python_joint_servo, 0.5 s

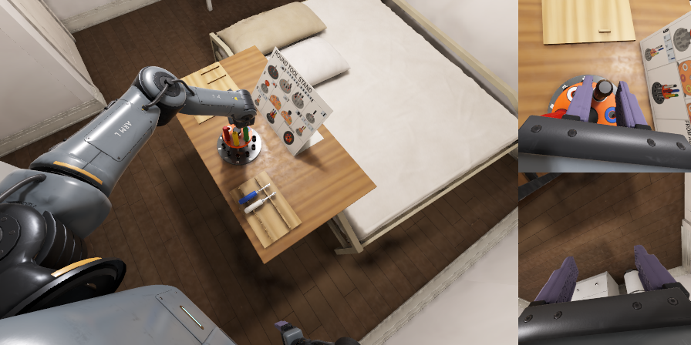R joints 43 49 -120 123 -36 -44 -1, 63 -173 171, -20 15 -97, -60 -80 0, 80. L joints 71 31 -125 54 -42 -30 -2, 609 470 202, 36 53 -77, 82 -57 0, 34. Torso joints 746. Base. Camera 204 34 1013, 29 22 -93, 61 -79 0
right.servo_j([0.756, 0.862, -2.100, 2.152, -0.637, -0.760, -0.020])
right.gripper.move(0.080)
left.servo_j([1.243, 0.539, -2.177, 0.936, -0.741, -0.519, -0.042])
left.gripper.move(0.034)
torso.move(0.746)
base.move(0.000, 0.000, 0.000)

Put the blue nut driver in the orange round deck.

right.servo_j([0.755, 0.861, -2.100, 2.152, -0.637, -0.761, -0.020])
left.servo_j([1.308, 0.638, -1.952, 1.089, -1.085, -0.386, 0.224])
